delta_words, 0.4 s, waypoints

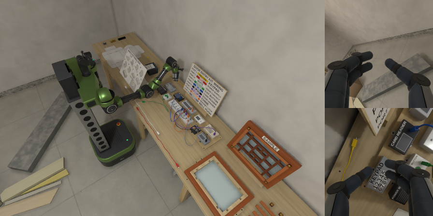R 144 1210 1318, 16 97 -18, -40 -11 -91, 22, tips 0 -20 145, 12 19 147, -12 19 147. L -1014 1272 1709, -96 25 10, 25 72 64, 22, tips 0 20 145, 12 -20 147, -12 -19 147. Base. Camera 1360, 0 79 62, 100 0 0

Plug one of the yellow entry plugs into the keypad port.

R right 44 down 41 away 52 tipnear 13 ccw 2 tipright 23 open 1t500500500i500501500m500500500 L down 1 close 1t500499500i500499500m500499500 B500500500
